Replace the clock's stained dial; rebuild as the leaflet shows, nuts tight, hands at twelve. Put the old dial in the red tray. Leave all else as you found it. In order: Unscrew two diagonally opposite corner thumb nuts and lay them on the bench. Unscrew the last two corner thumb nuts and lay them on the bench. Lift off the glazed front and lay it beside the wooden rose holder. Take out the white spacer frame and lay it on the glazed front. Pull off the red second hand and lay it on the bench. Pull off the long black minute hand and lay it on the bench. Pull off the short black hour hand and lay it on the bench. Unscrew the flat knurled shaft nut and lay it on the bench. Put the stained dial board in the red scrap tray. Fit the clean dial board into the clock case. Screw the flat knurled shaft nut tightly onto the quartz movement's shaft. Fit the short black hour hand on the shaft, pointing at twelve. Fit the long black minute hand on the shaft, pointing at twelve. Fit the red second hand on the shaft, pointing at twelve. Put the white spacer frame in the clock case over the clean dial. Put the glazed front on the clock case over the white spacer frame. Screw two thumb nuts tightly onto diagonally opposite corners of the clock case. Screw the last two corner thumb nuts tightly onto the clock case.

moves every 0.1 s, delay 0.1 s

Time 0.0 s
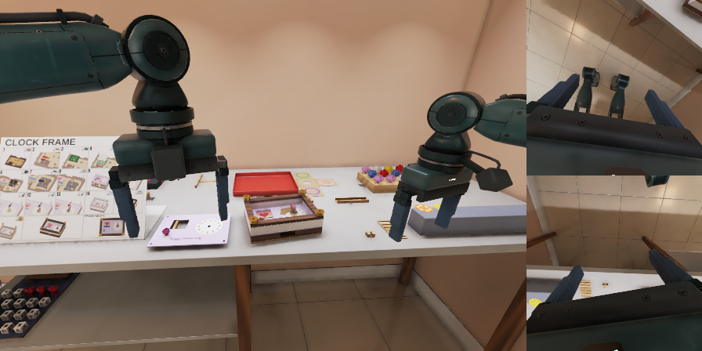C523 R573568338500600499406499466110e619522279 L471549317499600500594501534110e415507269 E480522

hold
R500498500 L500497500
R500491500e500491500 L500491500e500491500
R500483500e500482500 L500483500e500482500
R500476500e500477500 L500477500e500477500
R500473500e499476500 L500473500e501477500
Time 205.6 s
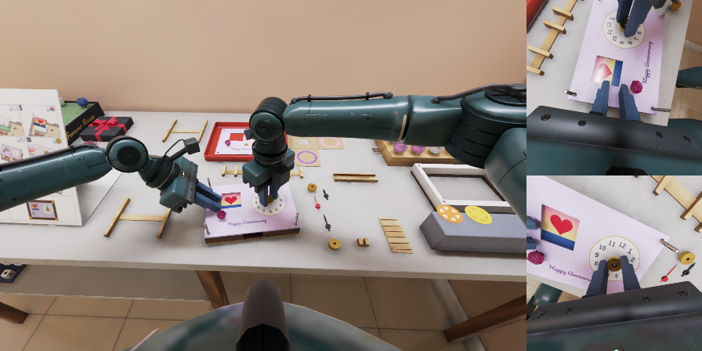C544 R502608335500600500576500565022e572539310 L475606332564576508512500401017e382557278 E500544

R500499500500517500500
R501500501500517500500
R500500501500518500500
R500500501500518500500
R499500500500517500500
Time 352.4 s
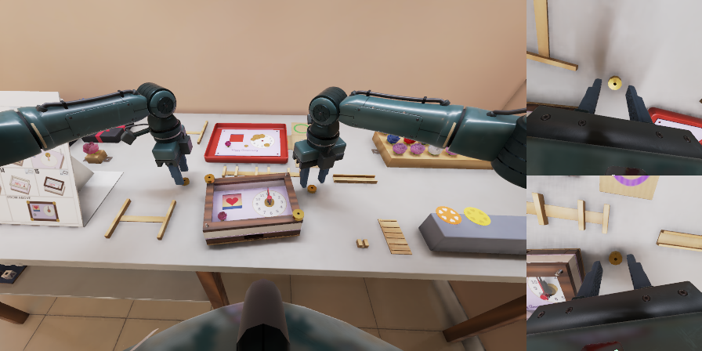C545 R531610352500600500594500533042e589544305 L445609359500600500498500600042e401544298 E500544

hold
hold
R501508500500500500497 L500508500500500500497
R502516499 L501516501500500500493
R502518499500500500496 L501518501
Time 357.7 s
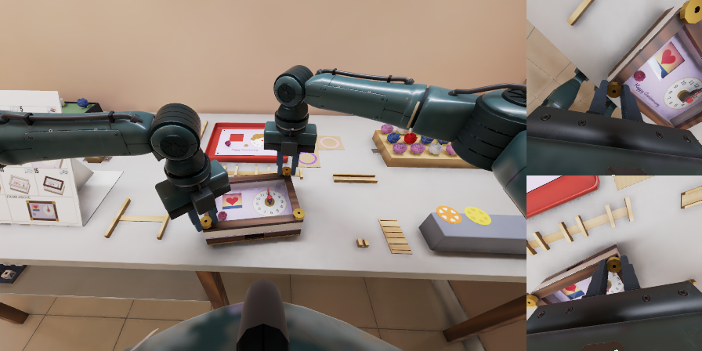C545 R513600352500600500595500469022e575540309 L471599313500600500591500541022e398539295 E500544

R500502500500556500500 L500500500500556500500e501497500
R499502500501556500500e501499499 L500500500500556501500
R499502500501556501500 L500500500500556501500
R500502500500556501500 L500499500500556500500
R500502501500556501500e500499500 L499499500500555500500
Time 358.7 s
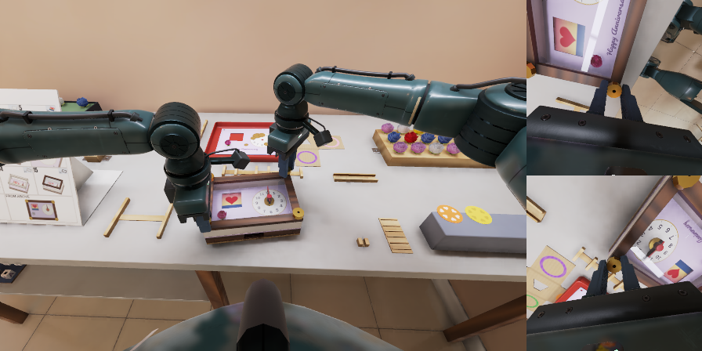C544 R513599352500600500428500431022e575538309 L471598313500600500493500400022e398538296 E500544

R500502501501556500500e500500500 L500499501501556500500
R500502501501556500500 L500499501501556500500
R500502501501556500500e501498499 L500499501501556500500
R500502501501556500500 L500499501501556500500e501497500
R500502501501556500500 L500499501501556500500
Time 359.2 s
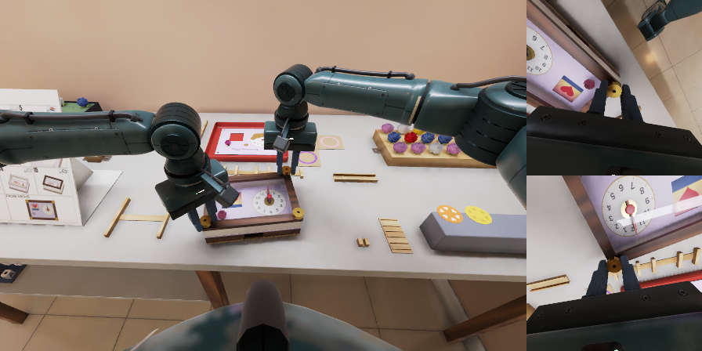C545 R513599352500600500403500526022e575537309 L471598313500600500411500455022e398538296 E500544

R500502501501556500500 L500499501501556500500
R500502500501556500500e500500500 L501499500501556500500
R501502500501556501500 L501499500501556500500
R501502500501555501500e501497500 L501499501500556500500
R500502500500553501500 L501499501500554500500
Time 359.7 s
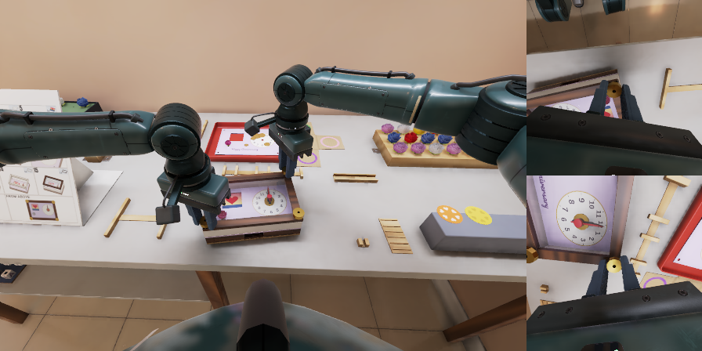C545 R513600352500600500463500593022e575537309 L471599313500600500410500544022e398539296 E500544

R500502500500541500500 L501499500501541499500
R500502500500526500510 L501500500501526499510
R500502500500512500508 L501499501500512500508
L500499500500504500500
L500500500
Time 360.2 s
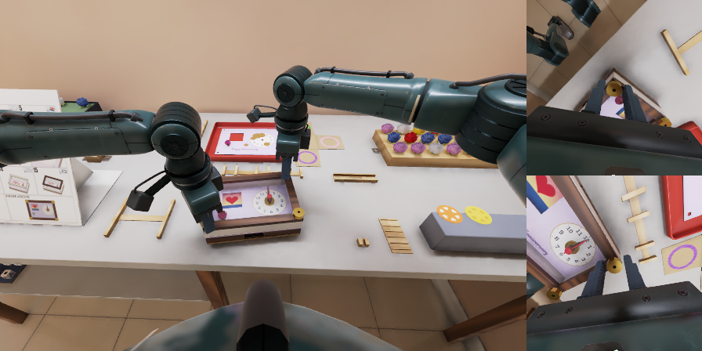C545 R513600352500600499515501599030e574537309 L471598313500600500446500584030e398539295 E500544

R500499500501500500500
hold
hold
hold
R500500500499477500500 L500500500500477500500e500497500
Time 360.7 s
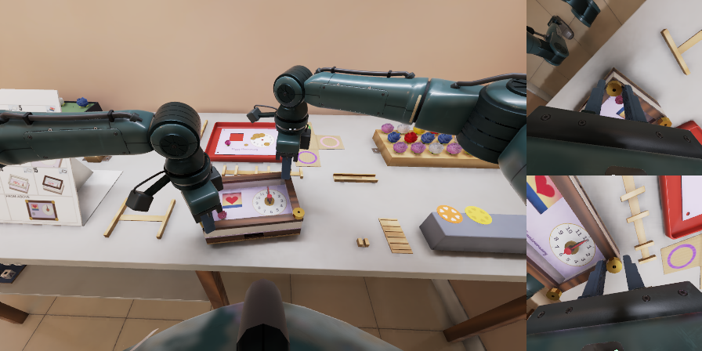C545 R513600352500600500515500599030e575537309 L471598313500600500446500584030e398539295 E500544

R500500500499454500500 L500500500500454500500
R500500500500445500500e500498500 L500500500500445500500
R500500500500445500500 L500500500499445500500
R500500500500444500500 L500500500499444500500e499499500
R500500500500444500500 L500500500500444500500
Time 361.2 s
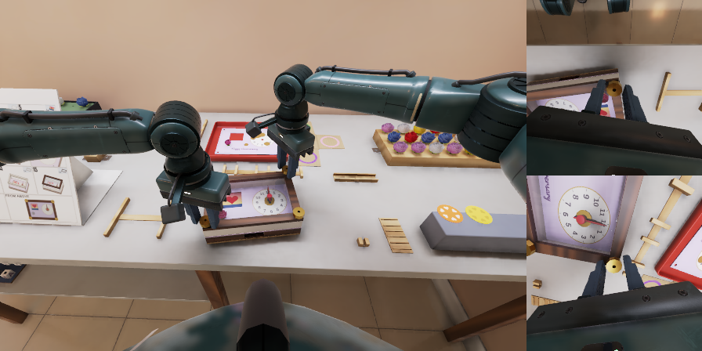C545 R513600352500600500429500571030e575537309 L471598313500600500400500506030e398539295 E500544

R500500500500444499500 L500500500500444500500
R500500499500444499500 L500500499500444500500e500499500
R500500500500444500500 L499500500500444500500
R501500500500445500500e499500501 L500500500500444500500
R500501500500445499500 L500500500500444500500e500498500
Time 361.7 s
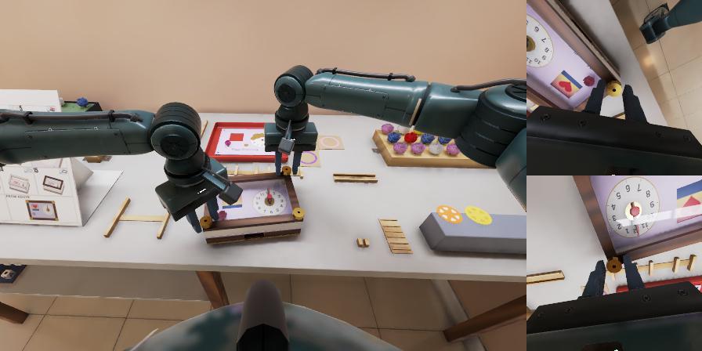C545 R513600352500600500401500486030e575538309 L471598313500600500436500423030e398539296 E500544

R499500500500444499500 L500500500500444499500
R500499500499444500500 L500500500500444499500
R500500500499444500500e500500500 L500500500499445500500
R501500500500444499500 L500500500499445500500
R500500500500444499500 L500500500500444500500
